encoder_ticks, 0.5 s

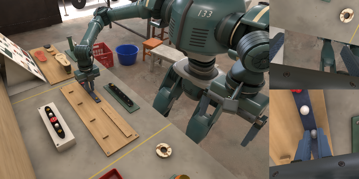R joints 63 58 -82 103 -107 79 -45, 431 -292 32, -1 -1 -100, -100 1 1, 13. L joints 97 79 -80 128 -79 102 -129, 329 314 253, 0 0 -100, 0 -100 0, 110. Torso joints 407. Base. Camera 692 412 617, -47 -61 -64, -79 61 0
2766,2713,1119,3215,831,2952,1541,13,3149,2943,1134,3507,1153,3207,579,110,407,0,0,2048

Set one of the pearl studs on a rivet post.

2791,2737,1137,3310,849,3004,1602,0,3149,2943,1134,3507,1153,3207,579,110,407,0,0,2048
